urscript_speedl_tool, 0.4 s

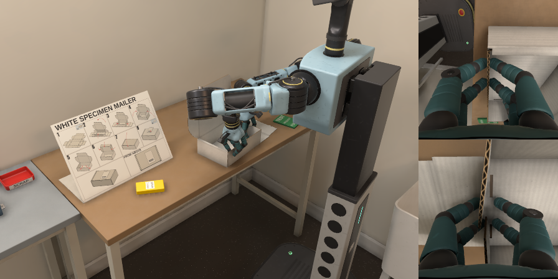R 178 973 1596, 11 99 -8, -63 0 -77, 16, tips 19 -16 131, 19 16 131, -19 13 129, -19 -12 129. L 116 931 1399, 14 98 16, -77 0 64, 0, tips 18 8 131, 19 -8 131, -19 -8 131, -19 8 131. Base. Camera 991, 0 53 85, 100 -1 0

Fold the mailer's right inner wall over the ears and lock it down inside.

speedl(in_tool([0.002, -0.007, -0.017, 0.00, 0.00, 0.00]), a=5) # right
rq_move(189) # right
set_thumb([0.000, -0.023, 0.000]) # right
set_index([0.000, 0.022, 0.000]) # right
set_middle([0.000, 0.019, 0.000]) # right
set_ring([0.000, -0.021, 0.000]) # right
speedl(in_tool([0.002, 0.000, 0.015, 0.00, 0.00, 0.00]), a=5) # left
rq_move(255) # left
set_thumb([0.000, -0.041, -0.031]) # left
set_index([0.000, 0.057, -0.050]) # left
set_middle([0.000, 0.058, -0.052]) # left
set_ring([0.000, -0.058, -0.052]) # left
set_base([0.000, 0.000, 0.000])
